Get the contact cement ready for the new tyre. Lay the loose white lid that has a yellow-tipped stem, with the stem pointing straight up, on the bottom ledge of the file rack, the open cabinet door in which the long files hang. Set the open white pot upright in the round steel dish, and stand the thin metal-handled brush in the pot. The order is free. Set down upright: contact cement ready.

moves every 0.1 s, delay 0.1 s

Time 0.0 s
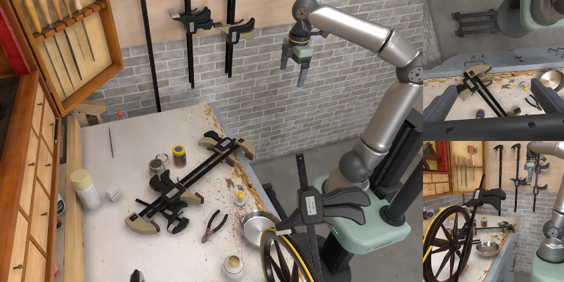C544 R574644482500600500533500406110e651613442

hold
B500497502
B500490508
B500480517
B500470525
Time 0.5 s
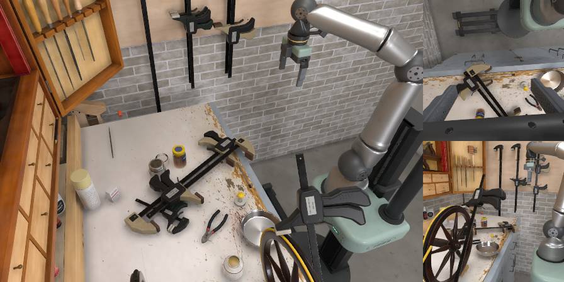C544 R572644483500600500534500406110e650613444

B499460532
B497452538
B496446544
B494441548
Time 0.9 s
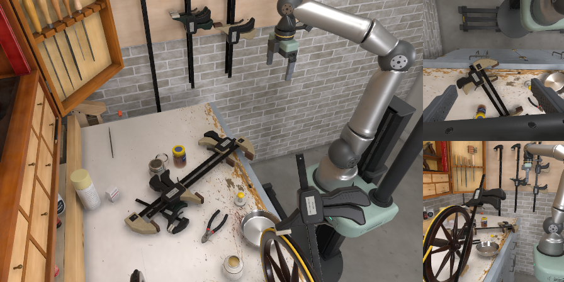C544 R562644493500600500544500410110e644613460

B491437551
B489435553
B486435553
B483437552
